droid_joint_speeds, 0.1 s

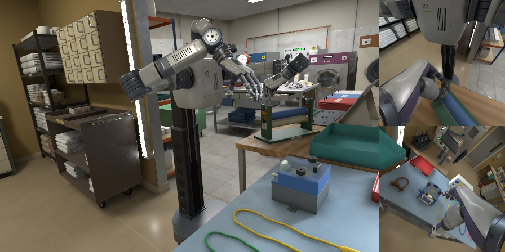R joints 87 73 -62 115 -105 85 -140, 518 -340 324, 0 0 -100, 100 0 0, 96, tips 15 -12 123, 21 106 124, 4 106 125, -13 107 122, -28 104 102. L joints 90 31 -85 90 136 -113 -59, 399 145 260, -35 40 -84, 76 65 -1, 6, tips 15 -31 124, 15 -60 126, 7 -44 65, -10 -42 58, -21 -41 52. Torso joints 737. Base. Camera 914 -1043 444, -66 70 -26, 74 67 -8

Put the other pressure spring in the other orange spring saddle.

[0.07, -0.06, 0.03, -0.06, 0.04, 0.09, -0.03, 0.00, 0.000, 0.000, 0.000, 0.000, 0.000, 0.000, 0.000, 0.000, 0.000, 0.000, 0.000, 0.000, 0.000, 0.000, 0.000, -0.03, -0.12, -0.22, -0.06, -0.03, 0.09, -0.15, 1.00, 0.000, 0.000, 0.000, 0.000, 0.000, 0.000, 0.000, 0.000, 0.000, 0.000, 0.000, 0.000, 0.000, 0.000, 0.000, -0.037, 0.000, 0.000, 0.00]
